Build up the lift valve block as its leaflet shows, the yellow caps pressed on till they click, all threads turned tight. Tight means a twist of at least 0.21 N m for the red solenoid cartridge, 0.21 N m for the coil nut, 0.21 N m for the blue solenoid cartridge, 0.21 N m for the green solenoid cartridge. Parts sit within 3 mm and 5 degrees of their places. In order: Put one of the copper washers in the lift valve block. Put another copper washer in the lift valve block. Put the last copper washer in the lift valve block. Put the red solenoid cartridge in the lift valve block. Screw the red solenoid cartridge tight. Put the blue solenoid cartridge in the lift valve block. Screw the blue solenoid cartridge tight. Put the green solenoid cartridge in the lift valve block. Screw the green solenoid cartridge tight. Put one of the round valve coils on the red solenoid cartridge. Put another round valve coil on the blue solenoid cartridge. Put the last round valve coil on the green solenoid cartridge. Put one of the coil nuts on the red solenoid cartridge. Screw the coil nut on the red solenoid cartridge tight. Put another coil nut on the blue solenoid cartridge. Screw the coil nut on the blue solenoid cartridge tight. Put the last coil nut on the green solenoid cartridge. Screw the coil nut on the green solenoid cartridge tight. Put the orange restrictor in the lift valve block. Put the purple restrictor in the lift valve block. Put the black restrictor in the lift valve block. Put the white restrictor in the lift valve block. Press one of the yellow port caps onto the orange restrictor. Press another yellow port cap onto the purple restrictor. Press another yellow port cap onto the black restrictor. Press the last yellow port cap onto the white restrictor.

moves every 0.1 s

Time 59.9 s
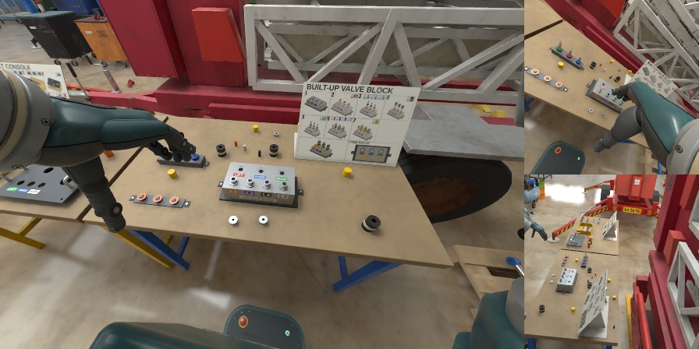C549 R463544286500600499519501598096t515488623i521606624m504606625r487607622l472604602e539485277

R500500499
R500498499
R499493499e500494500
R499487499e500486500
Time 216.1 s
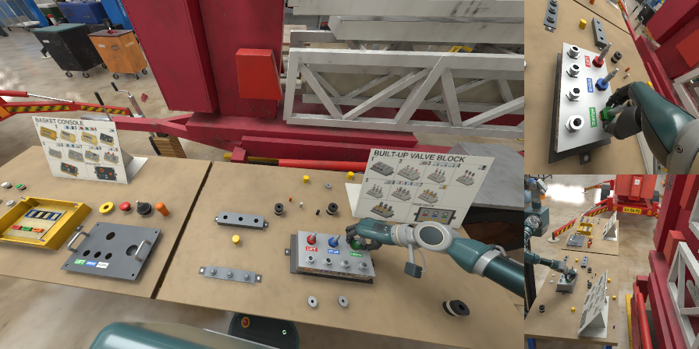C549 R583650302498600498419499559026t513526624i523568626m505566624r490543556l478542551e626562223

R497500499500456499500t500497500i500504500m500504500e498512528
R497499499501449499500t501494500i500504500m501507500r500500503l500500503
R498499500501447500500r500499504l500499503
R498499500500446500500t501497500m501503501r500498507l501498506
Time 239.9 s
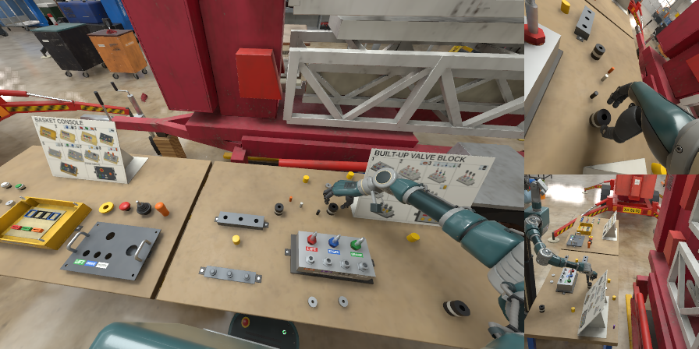C549 R577656345500600500411500545045t515517624i524577626m507577625r490540566l478539560e613577262

R499513499
R499513499
R498511499
R499508499t500503500i500497500m500497500
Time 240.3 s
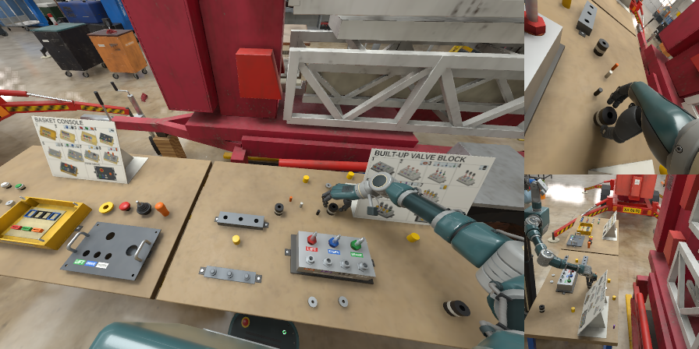C549 R577661344500600500411500545045t515517624i524577626m507577625r490540566l478539560e611580263

R499504499t500505500i500495500m500495500
R499502500i500495500m500495500
Rt500504500i500494500m500495500
Rt500499500i500494500m500495500
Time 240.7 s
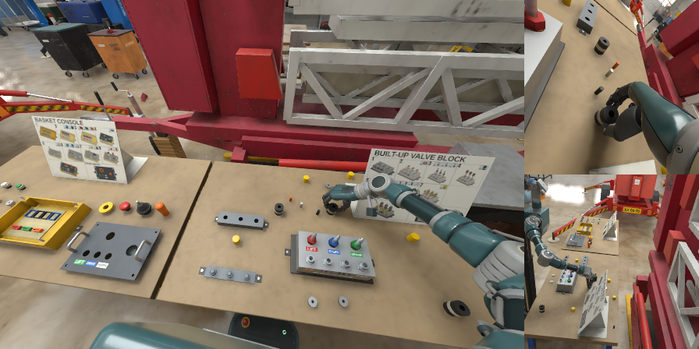C549 R578663345500600500411500545034t515521624i524570626m506571625r490540566l478539560e611581264

R498499499i500494500m500495500
Ri500499500m500498500
Rt501508499i500498499m500499499r500500499
Rt501515497i499495498m500496498r500500497l501500497
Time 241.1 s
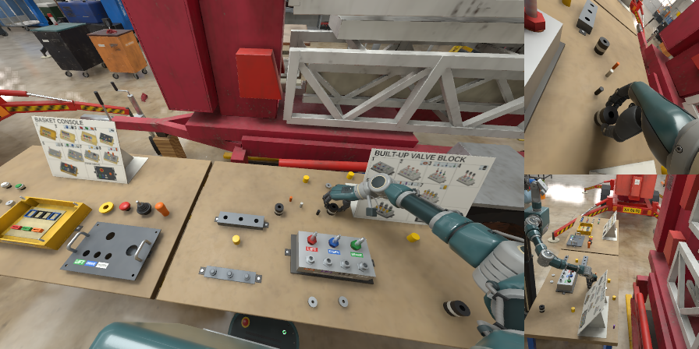C549 R577663345500600500411500545032t515521624i524568625m506568625r490540565l478539559e611581264

Rt502519496i499492498m499493497
Rr500500497
Ri499491498m500492498r500500497l501501497
hold
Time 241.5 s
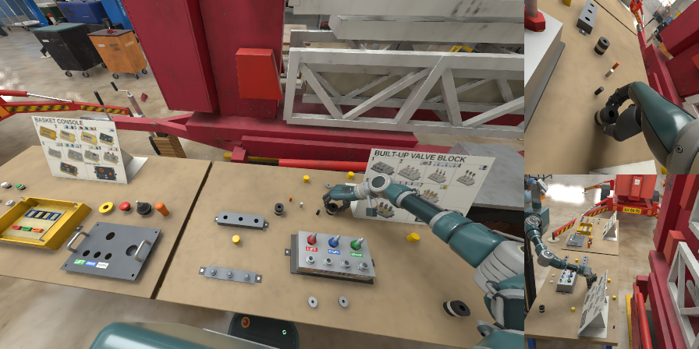C549 R577663345500600500411500545030t515523624i524568625m506568625r490540561l479540555e611581264

Rr500500497l500500498
R498498499r500501497l500500498
hold
Rt501517496r500501498l500501498
hold
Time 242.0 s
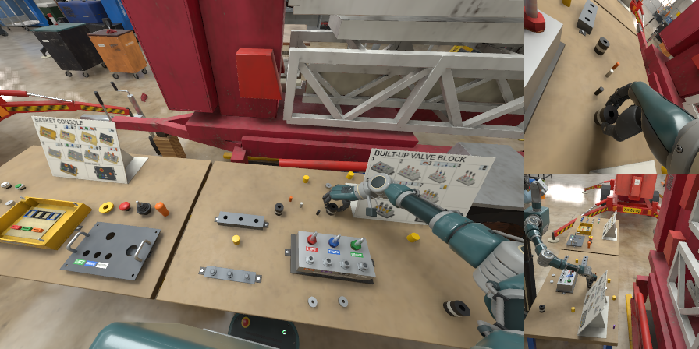C549 R577662345500600500411500545030t515523624i524567625m507568625r490541558l479540552e611581263

hold
R496487495r500501499l500501499
R491475490500501500500
R484465480
